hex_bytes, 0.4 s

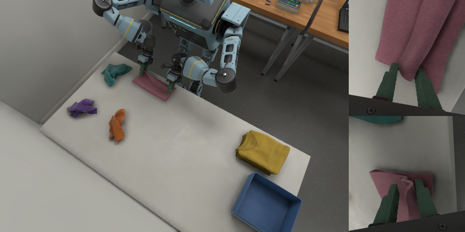R -199 1070 798, -28 85 -45, 45 53 72, 26. L -18 1070 662, -27 85 -45, 44 53 73, 28. Base. Camera 1898, 1 91 41, 100 -1 0

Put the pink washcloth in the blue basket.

8018317AD5A88107F2A247FB8317B35A47EB80DA1E800800800
